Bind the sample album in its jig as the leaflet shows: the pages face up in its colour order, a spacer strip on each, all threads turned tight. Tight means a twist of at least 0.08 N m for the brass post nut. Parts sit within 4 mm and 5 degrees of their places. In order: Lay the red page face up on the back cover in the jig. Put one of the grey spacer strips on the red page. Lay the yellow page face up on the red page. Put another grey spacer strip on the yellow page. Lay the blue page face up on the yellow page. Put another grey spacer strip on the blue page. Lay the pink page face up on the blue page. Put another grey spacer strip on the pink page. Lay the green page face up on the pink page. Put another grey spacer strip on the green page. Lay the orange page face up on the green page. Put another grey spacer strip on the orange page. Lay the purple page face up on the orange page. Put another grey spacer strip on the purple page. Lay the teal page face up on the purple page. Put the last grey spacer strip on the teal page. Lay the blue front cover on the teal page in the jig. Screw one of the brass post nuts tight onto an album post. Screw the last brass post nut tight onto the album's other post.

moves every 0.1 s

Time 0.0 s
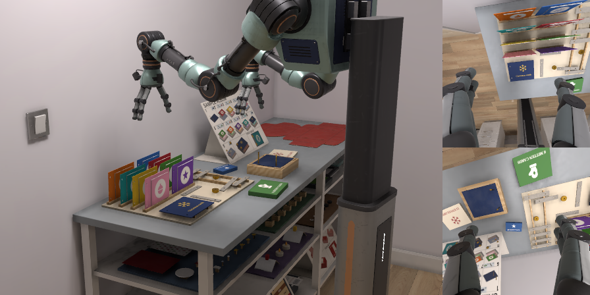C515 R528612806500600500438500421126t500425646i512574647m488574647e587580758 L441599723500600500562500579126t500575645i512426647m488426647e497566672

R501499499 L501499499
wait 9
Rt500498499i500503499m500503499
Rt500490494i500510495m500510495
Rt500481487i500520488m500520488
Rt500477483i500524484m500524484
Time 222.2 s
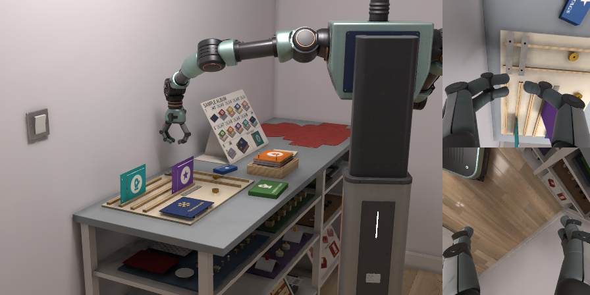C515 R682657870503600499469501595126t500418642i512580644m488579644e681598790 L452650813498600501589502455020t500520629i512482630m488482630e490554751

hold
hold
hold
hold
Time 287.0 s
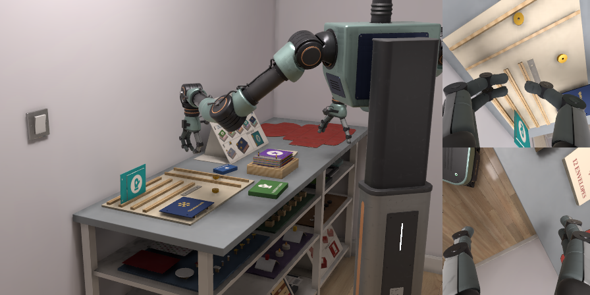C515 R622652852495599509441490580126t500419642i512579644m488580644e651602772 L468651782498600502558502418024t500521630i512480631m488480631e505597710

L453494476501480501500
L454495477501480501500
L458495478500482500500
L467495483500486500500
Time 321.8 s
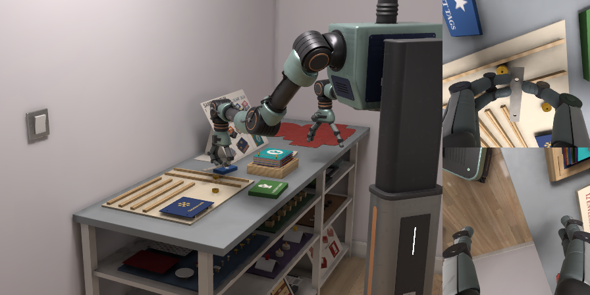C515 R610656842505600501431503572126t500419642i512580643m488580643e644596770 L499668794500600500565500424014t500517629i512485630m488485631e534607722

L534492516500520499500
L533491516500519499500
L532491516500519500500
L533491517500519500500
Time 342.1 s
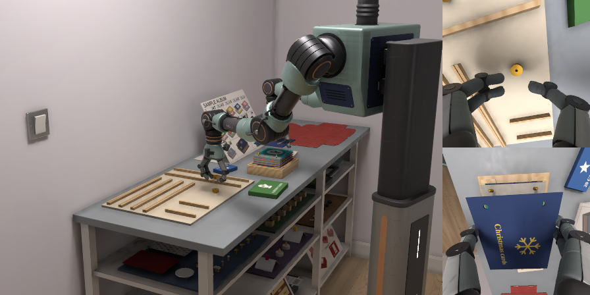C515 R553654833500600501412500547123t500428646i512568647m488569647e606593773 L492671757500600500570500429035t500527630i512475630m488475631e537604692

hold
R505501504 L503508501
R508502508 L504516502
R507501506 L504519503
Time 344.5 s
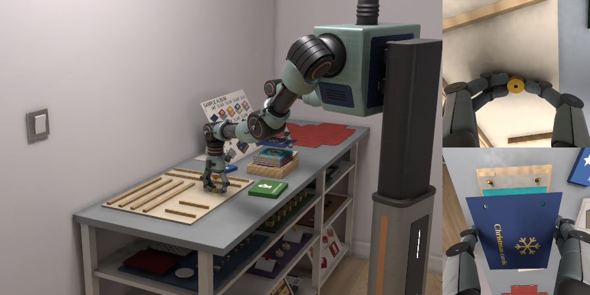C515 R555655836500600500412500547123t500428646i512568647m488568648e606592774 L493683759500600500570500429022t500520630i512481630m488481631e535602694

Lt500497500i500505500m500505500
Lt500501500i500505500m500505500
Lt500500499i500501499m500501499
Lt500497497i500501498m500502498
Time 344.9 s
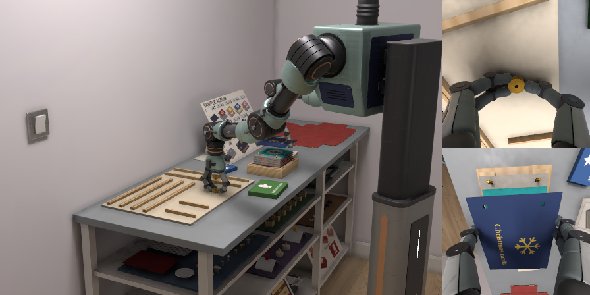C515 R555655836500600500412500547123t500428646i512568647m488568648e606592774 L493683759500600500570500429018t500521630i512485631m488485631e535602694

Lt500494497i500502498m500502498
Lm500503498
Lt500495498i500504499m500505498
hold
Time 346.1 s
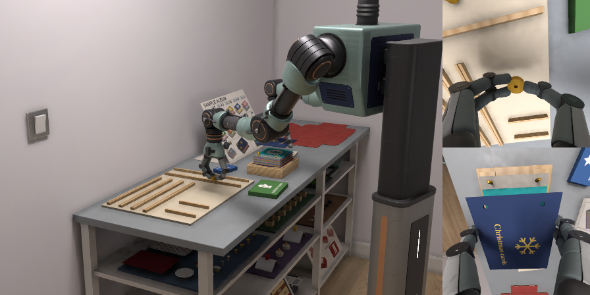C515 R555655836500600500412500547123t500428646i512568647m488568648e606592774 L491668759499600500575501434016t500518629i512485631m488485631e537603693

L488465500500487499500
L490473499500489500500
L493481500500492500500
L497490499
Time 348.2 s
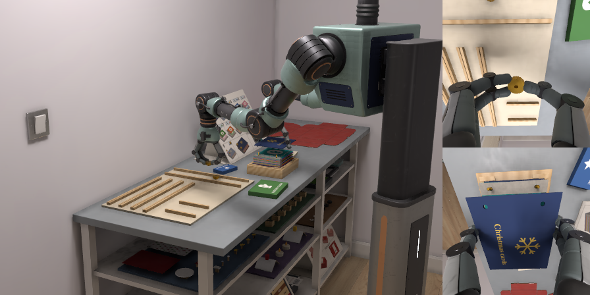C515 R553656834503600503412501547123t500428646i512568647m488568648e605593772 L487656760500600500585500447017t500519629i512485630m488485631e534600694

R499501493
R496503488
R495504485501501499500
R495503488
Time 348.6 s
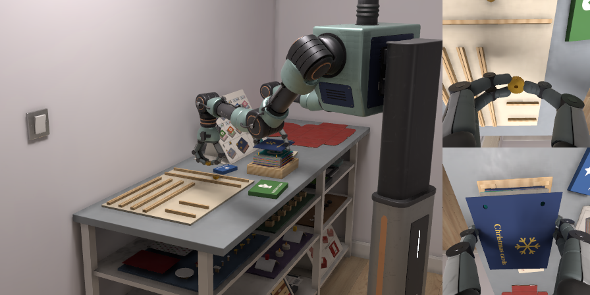C515 R552657830503600504412501547123t500428646i512568647m488568648e604595769 L487656760500600500585500447017t500519629i512485630m488485631e534600694

R498506492
R500509496
R501510499
R501509499
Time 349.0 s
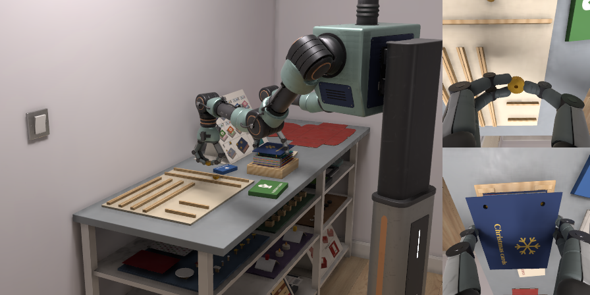C515 R551661829504600504412502547123t500428646i512568647m488568648e604596768 L487656760500600500585500447017t500519629i512485630m488485631e534600694

R501505499
hold
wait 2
R501499498
R501500498
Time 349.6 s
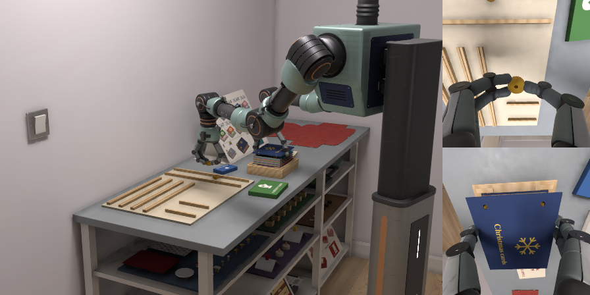C515 R551662829504600504412501547123t500428646i512568647m488568648e604596768 L487656759500600500585500447017t500519629i512485630m488485631e534600694

R501504498500500501500
R501507498499501501500
R501506498
hold
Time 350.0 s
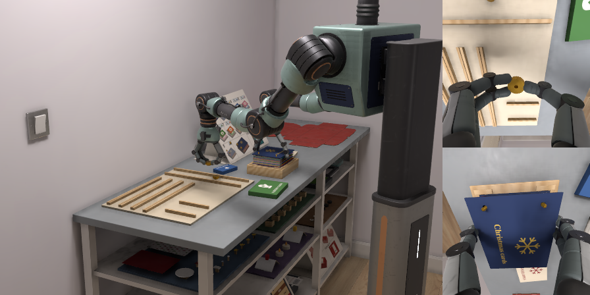C515 R551665829503600503412501548123t500428646i512568647m488568648e604595769 L487656759500600500585500447017t500519629i512485630m488485631e534600694

hold
hold
R499500498500498500500 L500499499
R499500498500497500500
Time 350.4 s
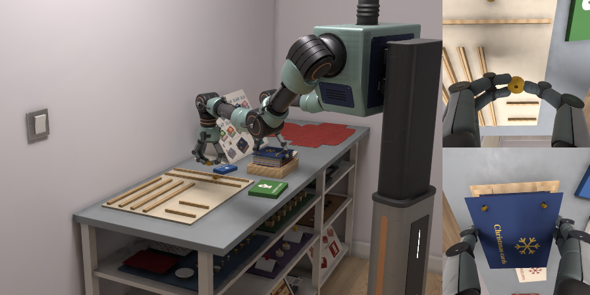C515 R551665829503600503412501547123t500427646i512568647m488568648e604595769 L487656759500600500585500447017t500519629i512485630m488485631e533600695

hold
R501500497
R502500498
R502501499500501500500
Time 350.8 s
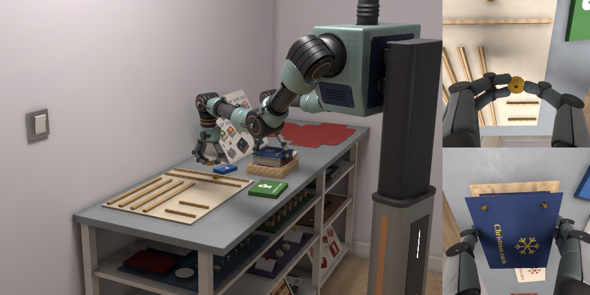C515 R551665829502600503411501546123t500428646i512568647m488568648e604595769 L487656759500600500585500447017t500519629i512485630m488485631e533600694

R502501499500502500500
R501500499500503500500
R501500499500503500500
R499498498
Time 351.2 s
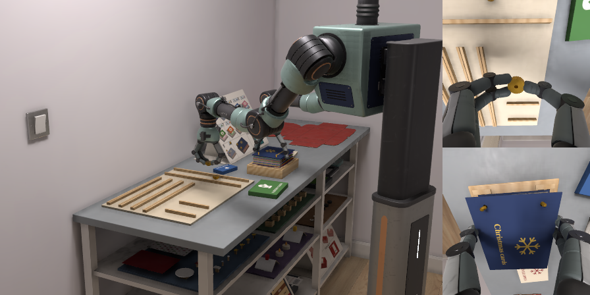C515 R551665829502600503413501550123t500427646i512568647m488568648e604595769 L487656759500600500585500447017t500519629i512485630m488485631e533600694

hold
R501499497
R501499497500499500500
R501499498500498500500
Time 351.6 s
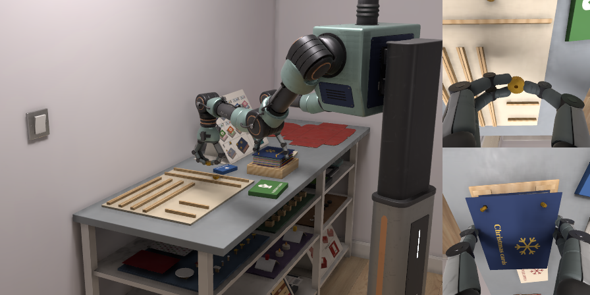C515 R551665829502600503413501549123t500428646i512568647m488568648e604595769 L487656759500600500585500447017t500519629i512485630m488485631e534600694

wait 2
Rt500515504i500488503m500486503
Rt500505501i500496501m500495501
Rt500499500i500501500m500501500
R501497499t500498500i500502500m500502500
R504487501t500497499i500503500m500503500
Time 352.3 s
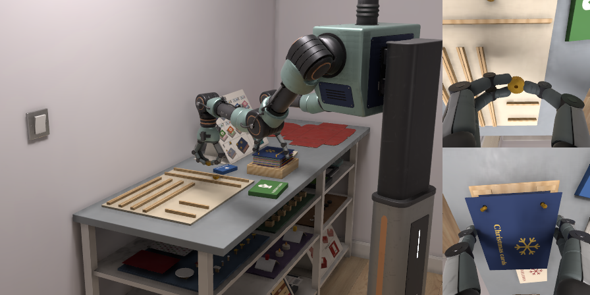C515 R551665829502600503412501548126t500425645i512570647m488570647e604595769 L487656759500600500585500447017t500519629i512485630m488485631e534600694

R508478505t500497498i500504499m500504499
R512477508t500489493i500513493m500513493
R513482510t500491494i500512493
R509489507i500510495m500510495
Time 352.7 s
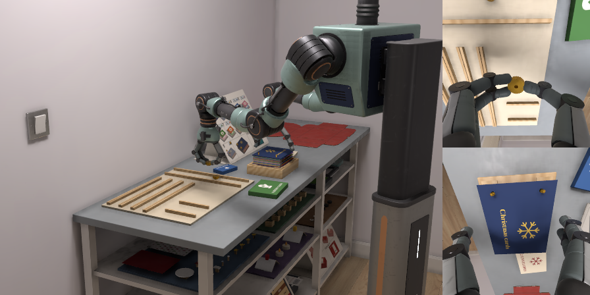C515 R554658831502600503412500548126t500418641i512578644m488578644e607596770 L487656759500600500585500447017t500519629i512485630m488485631e534600694

hold
Ri500502499m500502499
hold
B500499499
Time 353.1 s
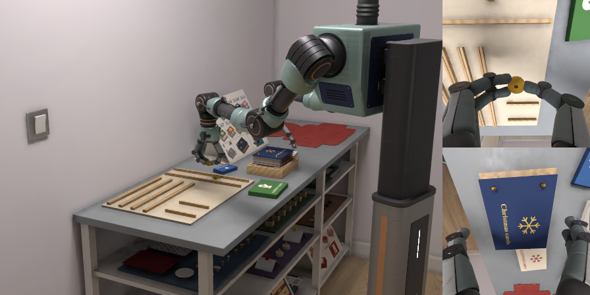C515 R555656833502600503412501548126t500414639i512584640m488584640e607596771 L487656759500600500585500447017t500519629i512485630m488485631e533600694

Lt500496499m500506496 B503492493
B507479482
R502499501500500500500 B512464470
R505502505 B515453460
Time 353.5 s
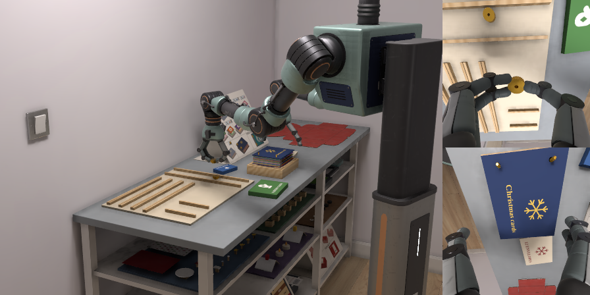C515 R566655841503600503415501552126t500414639i512585640m488585640e615596778 L494656770501600501583500444017t500519630i512485630m488485630e538600705

B518445453
B518442451
B517447455
B514455461
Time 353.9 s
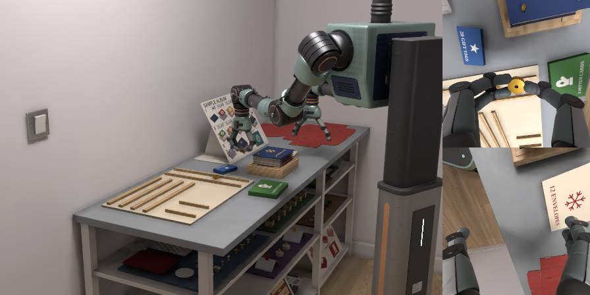C515 R604657869503600502422501563126t500414639i512585640m488585640e642596798 L523656809500600499574500433017t500519630i512485630m488485630e557600736

B511468471
B506482484
hold
hold
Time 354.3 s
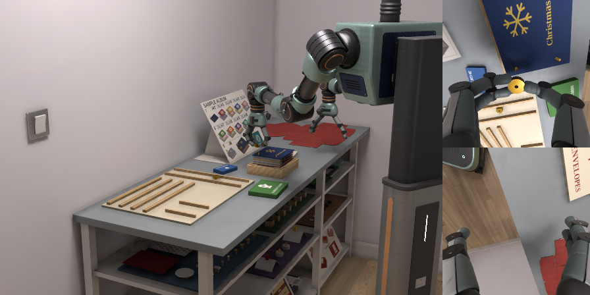C515 R620656877503600502426501567126t500414639i512585640m488585640e654596804 L536656822500600500570500429017t500519630i512485630m488485630e565601747

hold
hold
hold
hold
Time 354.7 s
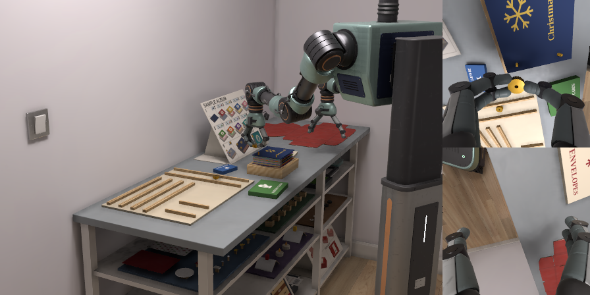C515 R618656876503600502426501567126t500414639i512585640m488585640e654596804 L534656821500600500570500429017t500519630i512485630m488485630e565600747

hold
hold
hold
L499499496
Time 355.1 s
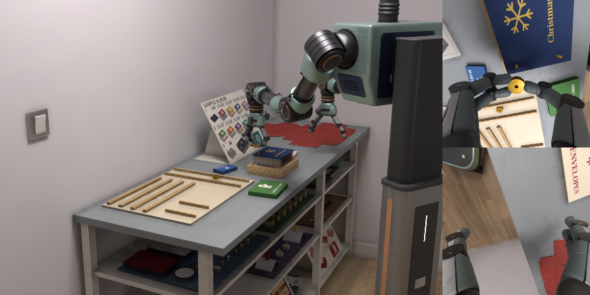C515 R619656877503600502426501567126t500414639i512585640m488585640e654596804 L535656821500600500570500429017t500519630i512485630m488485630e565600747

L499499496
L499499496
hold
hold
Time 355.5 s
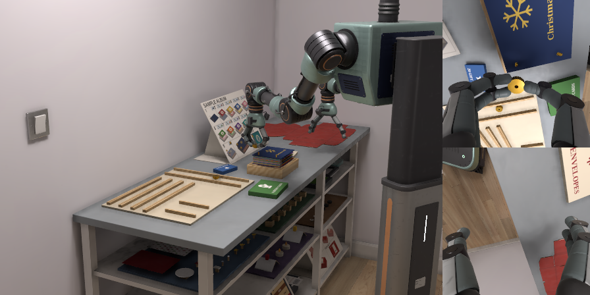C515 R619656877503600502426501567126t500414639i512585640m488585640e654596804 L534656821500600500570500429017t500519630i512485630m488485630e565601747

hold
hold
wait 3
L507502505
L512506511
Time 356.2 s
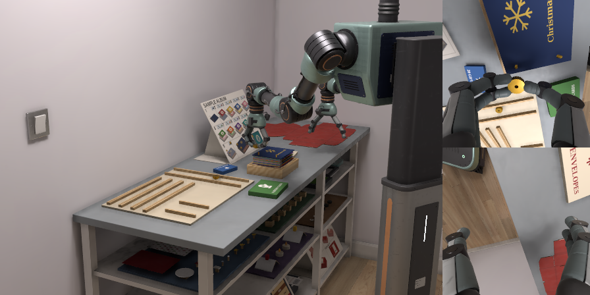C515 R618656876503600502426501567126t500414639i512585640m488585640e654596804 L536657822501600500570500429017t500519630i512485630m488485630e565601747

L511509510
L506510505
L502506501
hold
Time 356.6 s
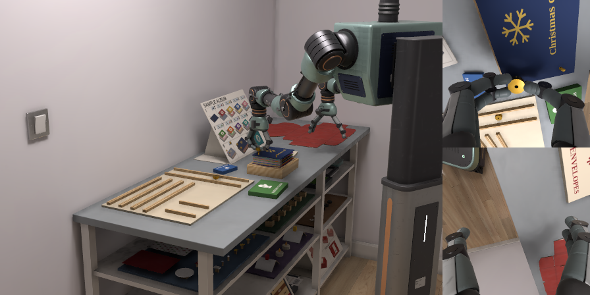C515 R619656877503600502426501567126t500414639i512585640m488585640e654596804 L538661825500600500570500429017t500519630i512485630m488485630e565598750

L500499498
hold
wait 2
L500499499
hold
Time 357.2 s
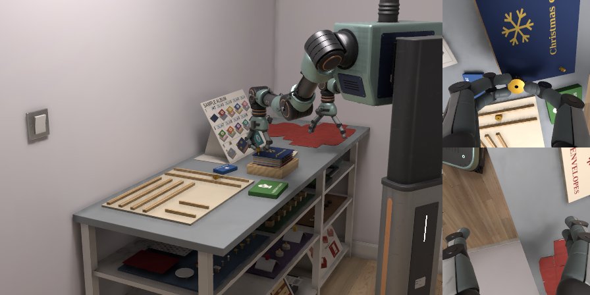C515 R619656877503600502426501567126t500414639i512585640m488585640e654596804 L538661825500600500570500429017t500519630i512485630m488485630e565598749

L500498499
L500498499
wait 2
L500500498
L500502498500500501500
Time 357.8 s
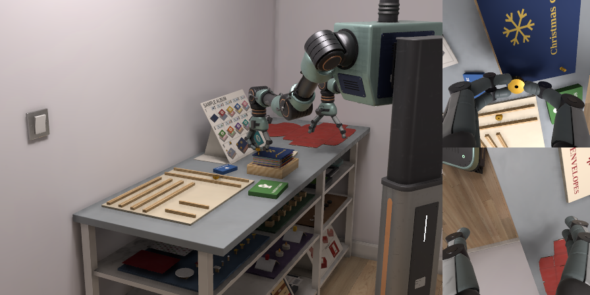C515 R619656877503600502426501567126t500414639i512585640m488585640e654596804 L538661825500600500570500429017t500519630i512485630m488485630e565598750

L500504498
L501505498
L500505498
L500504498
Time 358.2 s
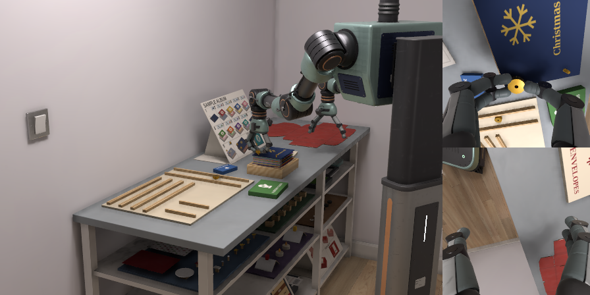C515 R619656877503600502426501567126t500414639i512585640m488585640e654596804 L538664825499600500570500429017t500519630i512485630m488485630e565598750

L500502498
hold
hold
L500500498500521500500t500494498i500505497m500506497
L500500498500542500500
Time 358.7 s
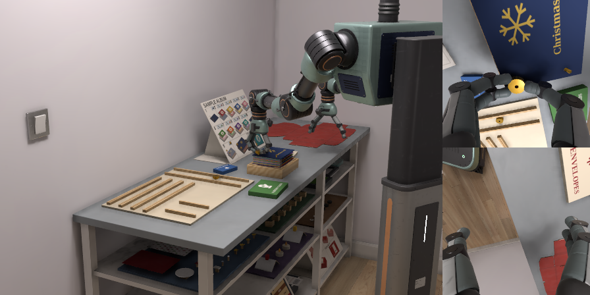C515 R619656877503600502426501567126t500414639i512585640m488585640e654596804 L538664825499600500563500422017t500519630i512485630m488485630e565598749

L500500498500551500500
L500500498500553500500
L500500498500553500500
L500500498499553500500
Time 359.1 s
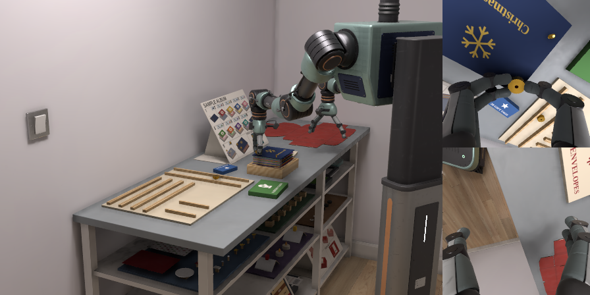C515 R619656877503600502426501567126t500414639i512585640m488585640e654596804 L538664825500600501493501400017t500519630i512485630m488485630e565599749

L499500498499551500500
L499500499500552500500
L499500499500552500500
L499500499500551501500
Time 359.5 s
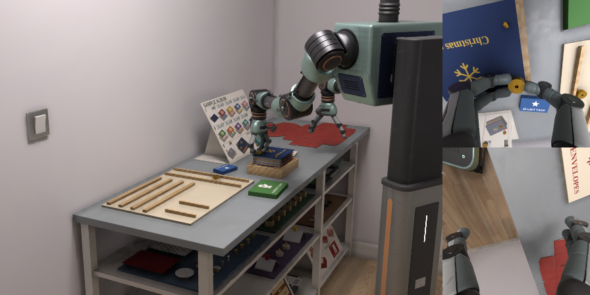C515 R619656876503600502426501567126t500414639i512585640m488585640e654596804 L538664825500600500428500431017t500519630i512485630m488485630e565598750

L499500499500552501500
L499500499500553500500
L499500499500551500500
L499500499500551500500
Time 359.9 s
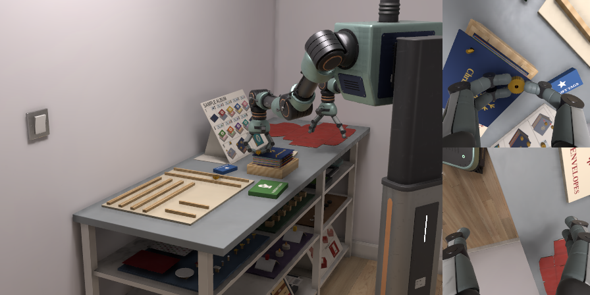C515 R619656876503600502426501567126t500414639i512585640m488585640e654596804 L538664824500600500400500498017t500519630i512485630m488485630e565598749

L499500499500552501500
L499500499500552501500
L499500499500552501500
L499500499500549500500
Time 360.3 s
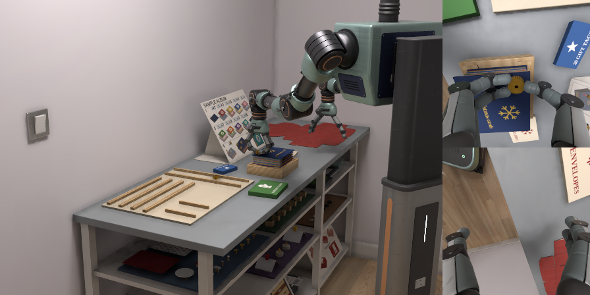C515 R619656876503600502426501567126t500414639i512585640m488585640e654596804 L538664824500600500419499558017t500519630i512485630m488485630e565598749

L499500499500532500500
hold
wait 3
L500499499500500500500
hold
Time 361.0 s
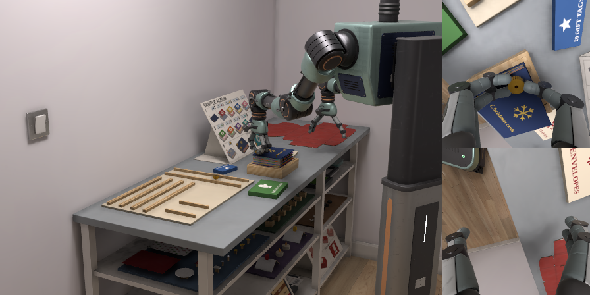C515 R619656876503600502426501567126t500414639i512585640m488585640e654596804 L538664824500600500446500584017t500519630i512485630m488485630e565598749

hold
hold
hold
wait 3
L500500499500497500500t500496498i500504498m500504498
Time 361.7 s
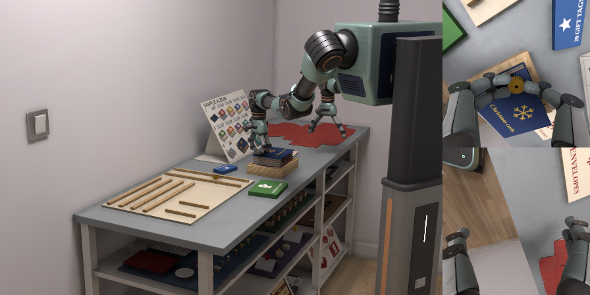C515 R619656877503600502426501567126t500414639i512585640m488585640e654596804 L538664824500600500446500584017t500519630i512485630m488485630e565598750

L500500499500494500500t500499500i500501500m500501500
L500500499500491501500t500501500i500499500m500499500
L500500499500487501500t500503500i500498500m500498500
L501500499500471500500t500504500i500496500m500497500
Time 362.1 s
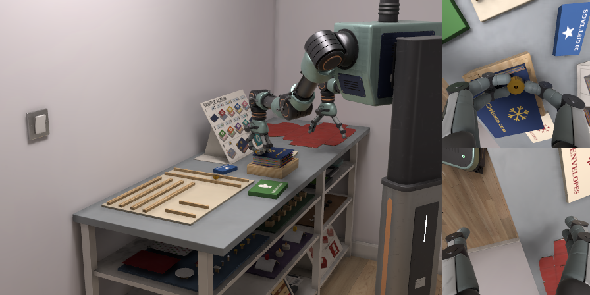C515 R619656877503600502426501567126t500414639i512585640m488585640e654596804 L537664825499600500432500574021t500521630i512483630m488483630e565598750

L501500499501454500500t500505500i500495500m500495500
L500499499501445500500t500503500i500494500m500495500
L500499498501444500500m500496500
L500498498500444500500
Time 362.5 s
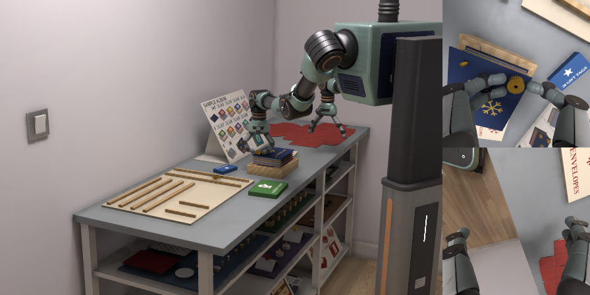C515 R619656877503600502426501567126t500414639i512585640m488585640e654596804 L537664825499600500400499505030t500525630i512477630m488478630e565598750

L501499498500443500500i500499501
L500498499501443500500
L500499499501443500500
L500499498501442499500t500499500
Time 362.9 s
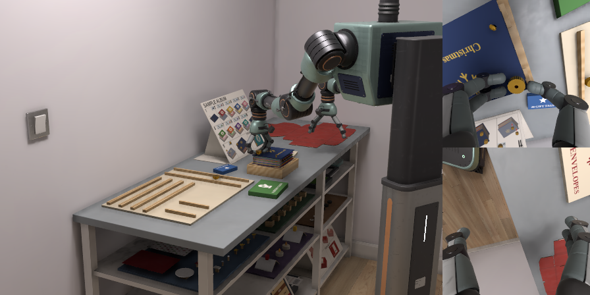C515 R619656877503600502426501567126t500414639i512585640m488585640e654596804 L537664825499600500428499430030t500525630i512477631m488477630e565598750

L500499498500442499500
L500499498500443500500
L501498499500442500500
L501499499501444500500
